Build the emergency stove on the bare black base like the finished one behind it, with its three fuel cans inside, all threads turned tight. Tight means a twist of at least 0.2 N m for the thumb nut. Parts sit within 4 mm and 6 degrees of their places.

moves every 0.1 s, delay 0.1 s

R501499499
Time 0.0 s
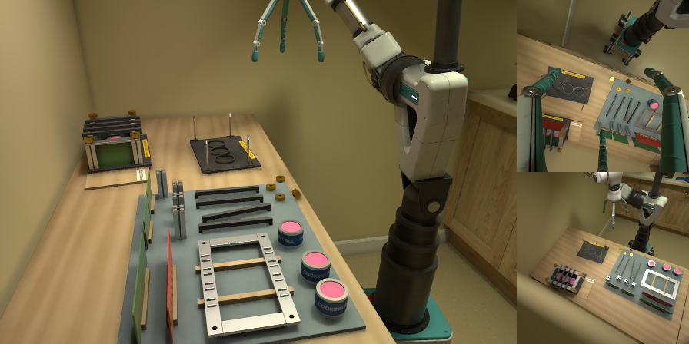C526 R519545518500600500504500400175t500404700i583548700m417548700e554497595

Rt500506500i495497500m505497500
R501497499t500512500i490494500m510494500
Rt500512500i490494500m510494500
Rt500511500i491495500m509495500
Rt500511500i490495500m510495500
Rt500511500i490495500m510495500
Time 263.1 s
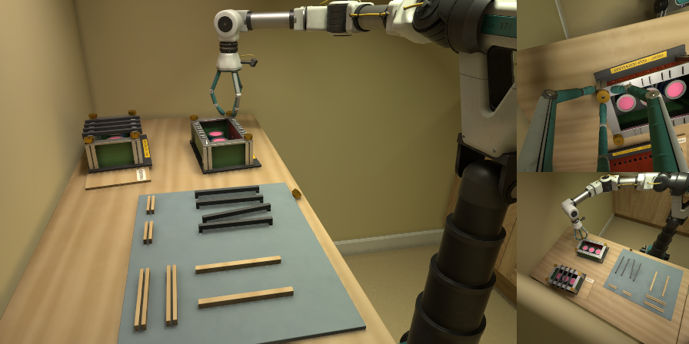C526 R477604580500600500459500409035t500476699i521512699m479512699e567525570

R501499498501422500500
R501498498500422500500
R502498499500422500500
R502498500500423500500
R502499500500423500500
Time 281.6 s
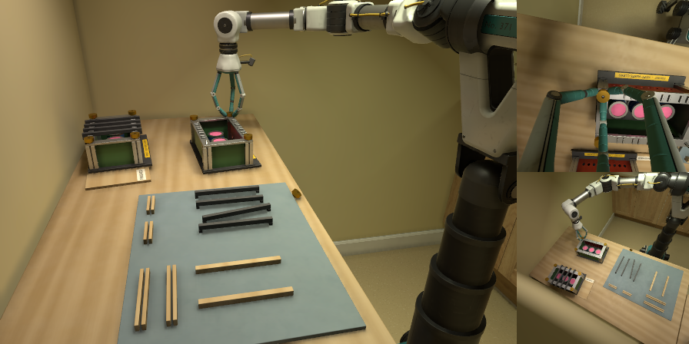C526 R477605580500600500474500403021t500483699i515508699m486509699e566525570

R502498500500578501500t500509497i488494496m509491496e497508499
R502498500500578501500t500510497i486494495m510490495
R502498500500564501500t500505499i493497498m505495498
R501498500500541500500t500500501i499500500m500500501
Rt500499500i501501500m499501500
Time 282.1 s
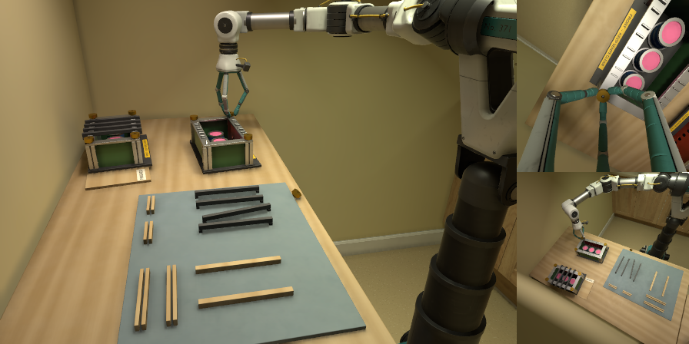C526 R477605580500600500402500478021t500483699i516508700m486509699e566526570

Rt500499500i501501500m498501500
R502499499t500498499i501502499m497501499
Ri501502500
Rt500495499i503503499m495502500
Rt500496500i503502500
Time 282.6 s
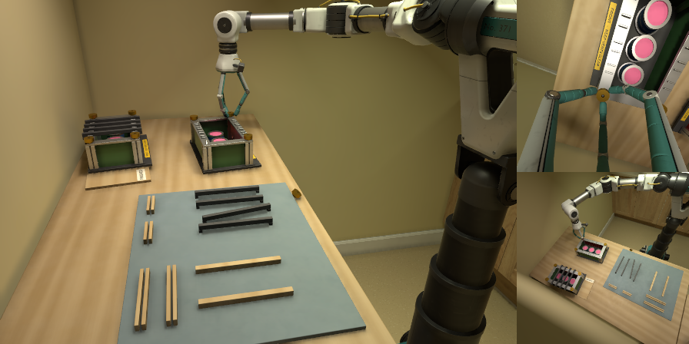C526 R476605580500600500400500495027t500480699i518510699m483510699e566526570

hold
hold
R502498499500487500500
R502498499500463500500
R502498499500441500500
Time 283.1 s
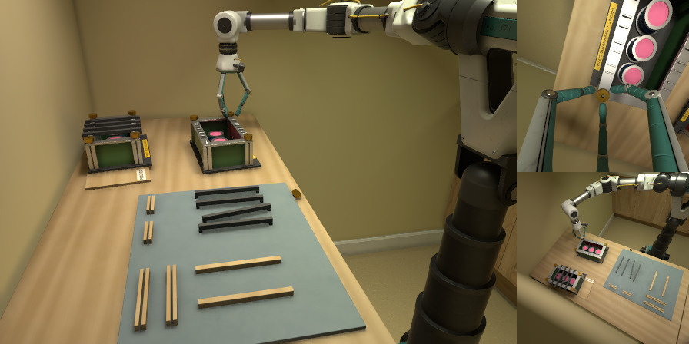C526 R476605580500600500400500492035t500476699i521512699m480512699e566526570

R502498499500429500500
R502498499500424500500
R502498499500423500500
R502498499500422500500
R502498499500422501500
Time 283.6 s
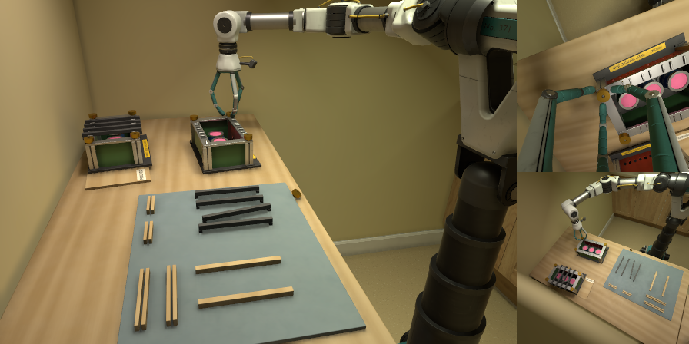C526 R476605580500600500449500414035t500476699i521512699m480512699e566526570

R502498499500422501500
R502498499500422500500
R502498499501423500500
R501499499500423500500
R502498499500422500500
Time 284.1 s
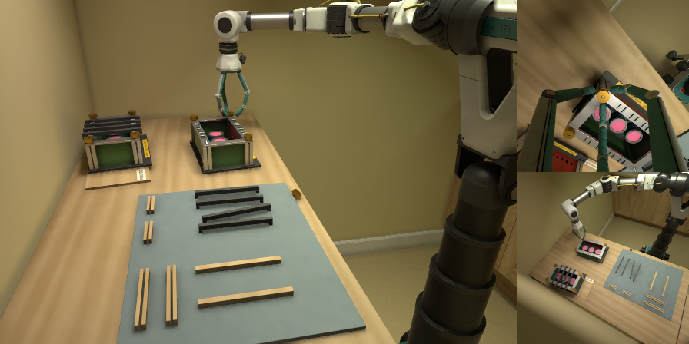C526 R476605580500600500555500416035t500476699i521512699m480512699e566526570

R502498499500422500500
R502498499500422500500
R502498499500422501500
R502499499500422500500
R502499499500423500500
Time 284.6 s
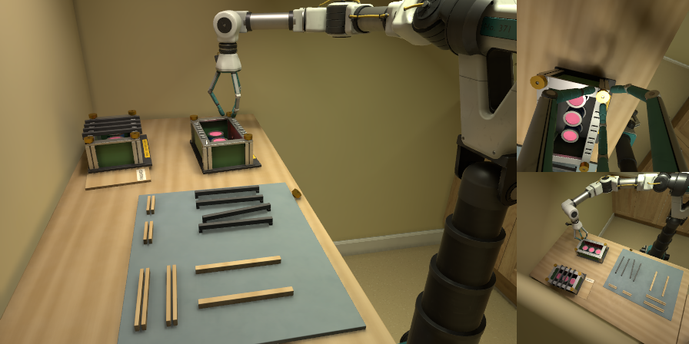C526 R476605580500600500599500512035t500476699i521512699m480512699e566526570

R502498499500423500500
R502498499500423500500
R502498499500422500500
R502498499500422500500
R502498499500422500500
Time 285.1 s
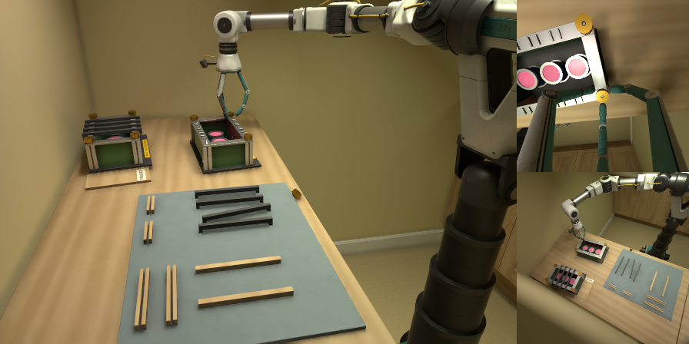C526 R476605580500600500522500597035t500476699i521512699m480512699e566526570

R502499499500422500500
R502498499500422500500t500505500i496498500m503498500
R502498499500422500500
R501498499500436500500t500505500i496498500m503498500
R501498499500460500500t500505500i496498500m503498500
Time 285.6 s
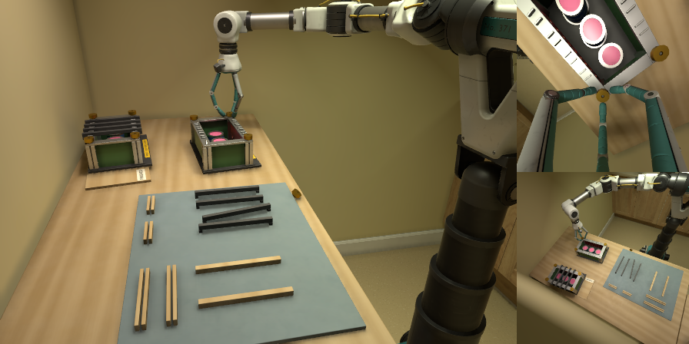C526 R477605580500600500422500563028t500480699i518510699m482510699e566526570

R502498499500494500500t500500501i496498500m503498500
R502498500500528501500t500499500i496498500m503498501
R502498500500552501500t500499499i499500500m504498500
R502499500500565500500t500503499i498500500m501500500
R502499499500570500500t500508498i492497497m505497497
